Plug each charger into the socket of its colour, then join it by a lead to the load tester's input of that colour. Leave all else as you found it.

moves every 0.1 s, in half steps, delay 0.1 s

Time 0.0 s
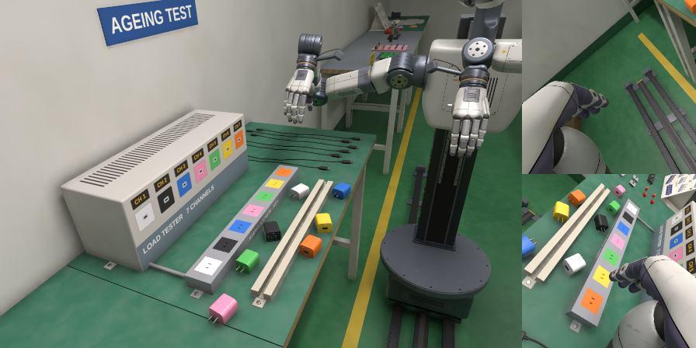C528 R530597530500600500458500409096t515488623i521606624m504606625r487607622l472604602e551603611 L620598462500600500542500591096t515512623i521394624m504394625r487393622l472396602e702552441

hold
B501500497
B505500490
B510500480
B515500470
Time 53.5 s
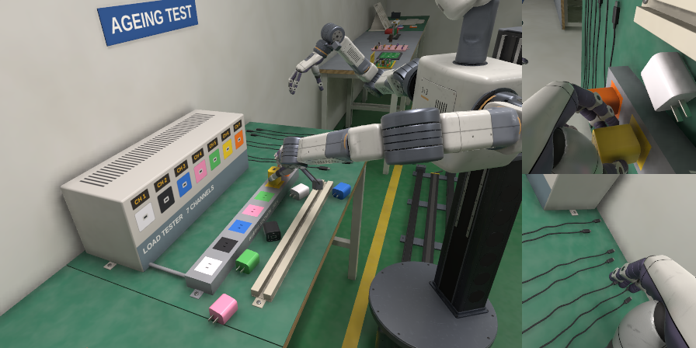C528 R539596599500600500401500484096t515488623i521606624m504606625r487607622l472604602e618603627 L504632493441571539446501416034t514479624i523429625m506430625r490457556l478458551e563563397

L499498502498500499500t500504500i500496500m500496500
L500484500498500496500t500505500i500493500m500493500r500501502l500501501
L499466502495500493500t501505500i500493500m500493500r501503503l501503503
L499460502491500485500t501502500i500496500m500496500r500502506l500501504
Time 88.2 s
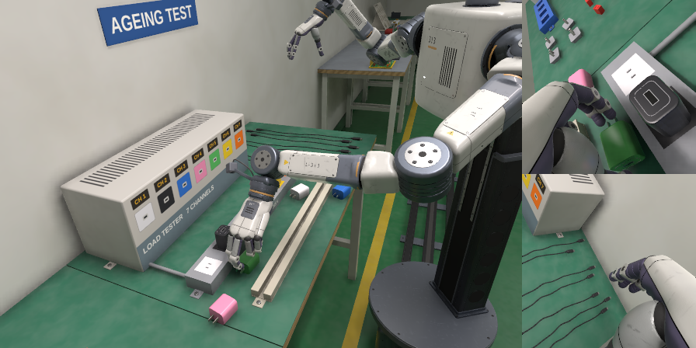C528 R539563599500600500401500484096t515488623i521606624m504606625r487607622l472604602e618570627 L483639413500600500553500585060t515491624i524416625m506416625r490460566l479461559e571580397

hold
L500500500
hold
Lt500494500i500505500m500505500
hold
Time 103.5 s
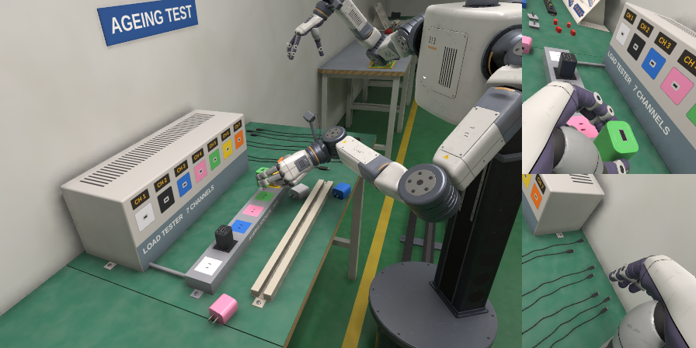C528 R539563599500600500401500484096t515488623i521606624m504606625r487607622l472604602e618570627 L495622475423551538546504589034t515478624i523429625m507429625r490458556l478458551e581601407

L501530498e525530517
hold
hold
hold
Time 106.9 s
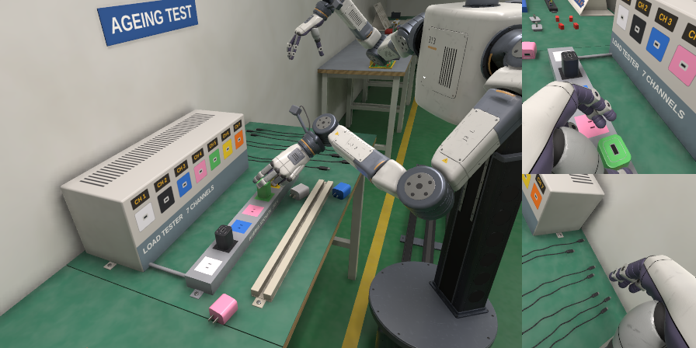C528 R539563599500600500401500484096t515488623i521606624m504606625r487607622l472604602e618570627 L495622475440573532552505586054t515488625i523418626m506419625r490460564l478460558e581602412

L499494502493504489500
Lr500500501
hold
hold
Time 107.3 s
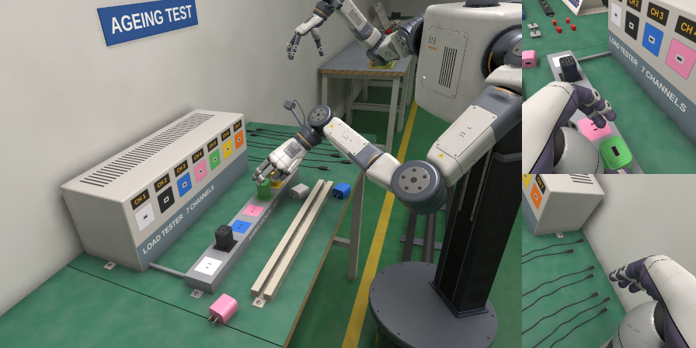C528 R539563599500600500401500484096t515488623i521606624m504606625r487607622l472604602e618570627 L495621475447580530555505584054t515488625i523418626m506419625r490460566l478461559e578600413

L500500500497502495500t500488500i500512500m500512500
L499500502491504488500
L496498502486508482500t500489500i500512500m500512500
L495498503484510478500t500489500i500513500m500512500e473472512
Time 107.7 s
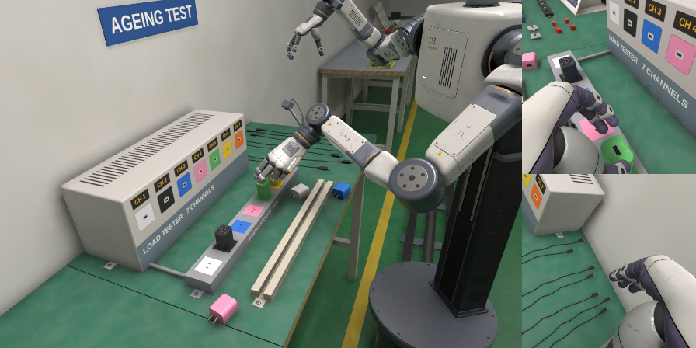C528 R539563599500600500401500484096t515488623i521606624m504606625r487607622l472604602e618570627 L495621475452583528556505582034t515478625i524429626m506429625r490460566l478461559e577599413

L495498503481510475500t500490500i500512500m500512500
L495500503480510474500t500490500i500507500m500505500
L495502503481510472500t500496500i500504500m500504500
L493500505481510472500t500497499i500503499m500502499
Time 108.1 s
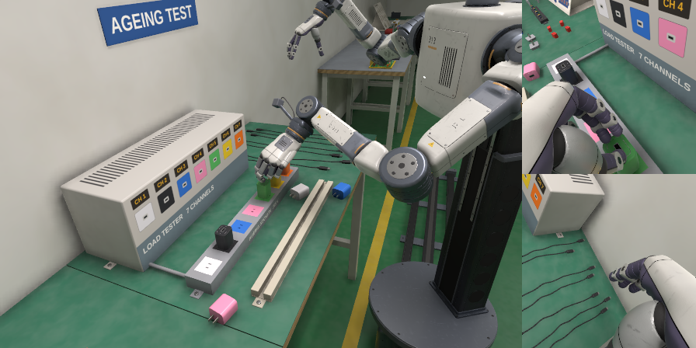C528 R539563599500600500401500484096t515488623i521606624m504606625r487607622l472604602e618570627 L495621475468593519563505578012t515467625i524440626m506439626r490460566l478461559e572594416

L493500505481512472500t501488496i499507498m500508497r500500498l501500499
L496500505480512474500t500498500i500500499m500501500r500500501l501500500
L496500505481510475500r500500501
L496500505483508476500i501497501r500500501l500500501
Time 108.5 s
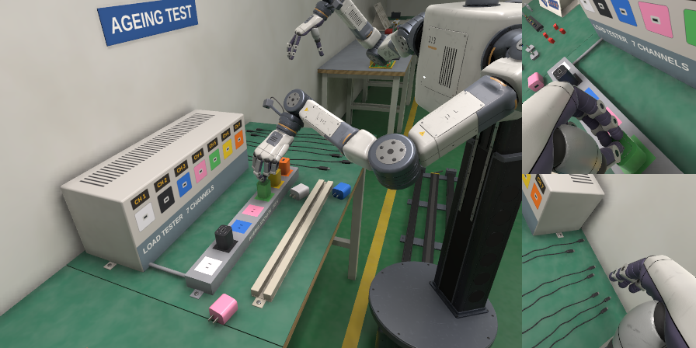C528 R539563599500600500401500484096t515488623i521606624m504606625r487607622l472604602e618570627 L495622476487599509569503572002t516461623i523444624m506444624r490460565l479461559e567588422

L496500505488508480500
L496502502490506487500
L497510500493504492500
L500516500
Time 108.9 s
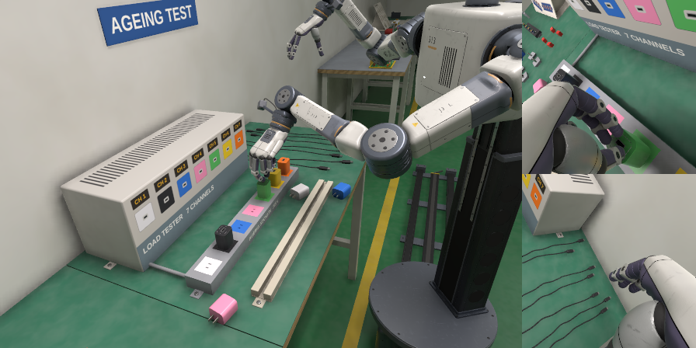C528 R539563599500600500401500484096t515488623i521606624m504606625r487607622l472604602e618570627 L494622476499600500573500569007t515464625i524442625m506442625r490460566l479461560e564584427

L500522500
L500524500
L500528497e502506497
L500536497
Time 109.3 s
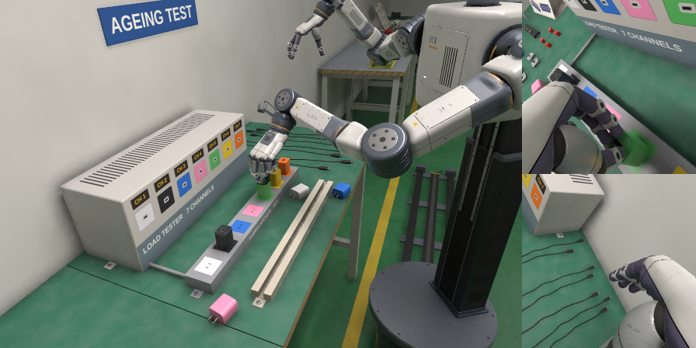C528 R539563599500600500401500484096t515488623i521606624m504606625r487607622l472604602e618570627 L494624476499600500573501568008t515465625i524442625m506442625r490460566l479461560e564585428

L500542497
L500544497i499499500
hold
Lt501501500
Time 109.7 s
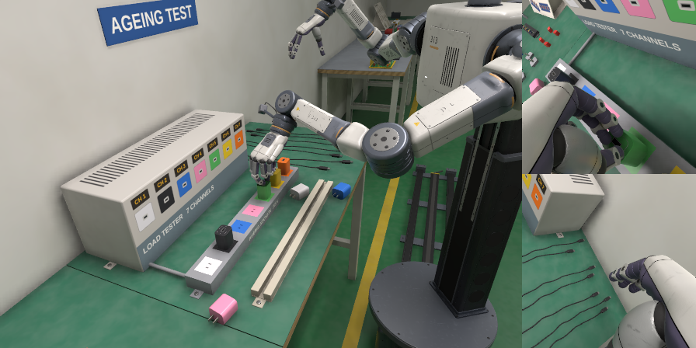C528 R540563599499600500401499484096t515488623i521606624m504606625r487607622l472604602e618570627 L494625477498600501573501568007t514464624i524441625m506442625r490460566l479461560e564585428

L499544494
L499544494
Lm501499501
L501530496t503516501i500486501m501484501
L501504496t503526500i501477500m501475500
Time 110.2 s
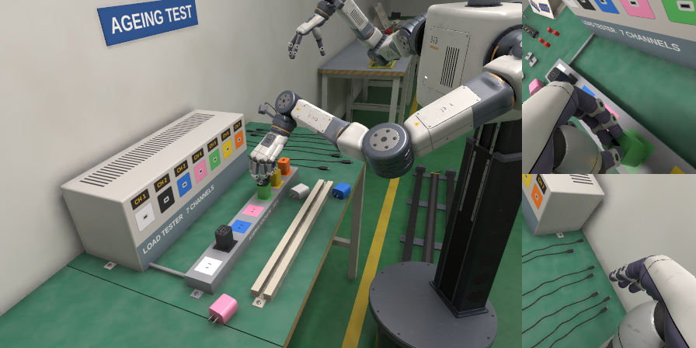C528 R540563599499600500401499484096t515488623i521606624m504606625r487607622l472604602e618570627 L494625477498600501573501568007t514464623i523441625m506442625r490460566l479461560e564585428

L505480497497502498500t503531500i501473499m501471499
L516456500494510501500t501521500i500475499m500477499
L533454506493522502500t499502500i500494500m499496500
L549476508488530503500t498494501i500505501m499506501e504496465
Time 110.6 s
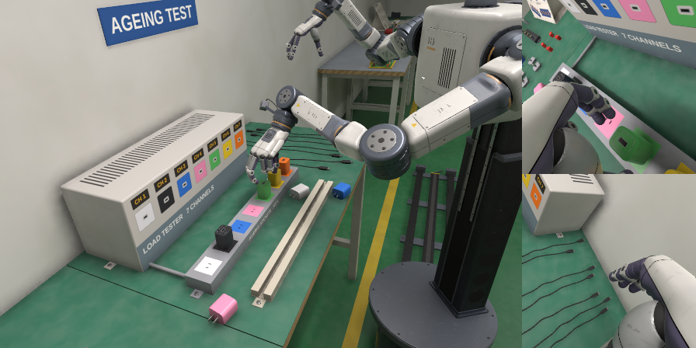C528 R538563599500600500401500484096t515488623i521606624m504606625r487607622l472604602e618570627 L496620476499600498576502565064t517492624i524414624m507412624r490460566l479461560e564584426

L557500509485536503500i500509501m499509501e509502459
L557512509485538503500t499496500
L557514509486538502500t500498500m500503500
L559512508486538502500
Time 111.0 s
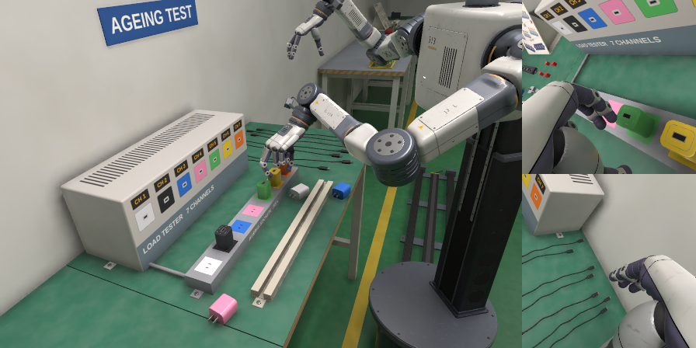C528 R539563599500600500401500484096t515488623i521606624m504606625r487607622l472604602e618570627 L507620478495599489589509544049t515485624i524421625m506421625r490460566l479461560e565584419

L561510510488538503500
L561512510488538503500
L560512511485538503500e508498471
L559512508485538503500e505494474
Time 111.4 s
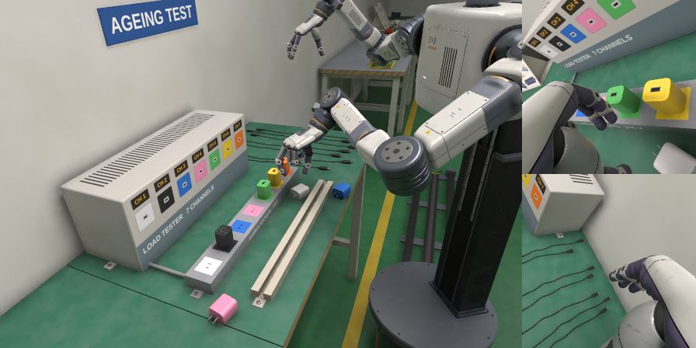C528 R539563599500600500401500484096t515488623i521606624m504606625r487607622l472604602e618570627 L518622479489598482597514519048t515485624i524422625m506422625r490460566l479461560e568586413

L558510510485538503500e505492474
L559512508486538502500e506494477
L559510508486536502500
L559512508488536503500
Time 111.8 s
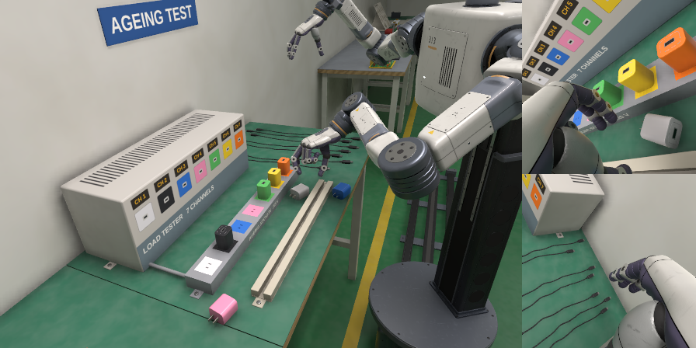C528 R539563599500600500401500484096t515488623i521606624m504606625r487607622l472604602e618570627 L530624481481595476598517491048t515485624i524422625m506422625r490460566l479461560e569585408

L558510510486538505500
L559512508485538503500
L559512508485538503500e500488487
L559512508486538502500e499488489
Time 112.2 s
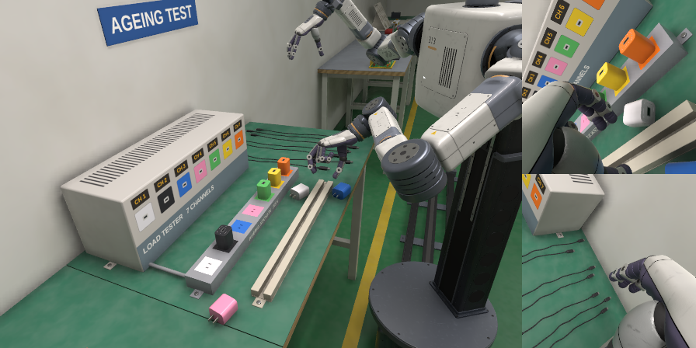C528 R539563599500600500401500484096t515488623i521606624m504606625r487607622l472604602e618570627 L541626483472592472592518465048t515485624i524422625m506422625r490460566l479461560e570584404

L558512507486538502500e499488489
L558512507488536503500e499492492
L548520507489532504500
L533534506492522501500
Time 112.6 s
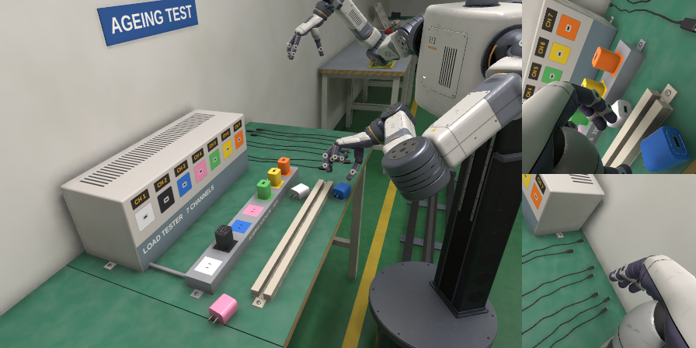C528 R539563599500600500401500484096t515488623i521606624m504606625r487607622l472604602e618570627 L552628484463589472580515442048t515485624i524422625m506422625r490460566l479461560e570582402

L516534505494512501500
L508520503
L502506501500502500500
hold
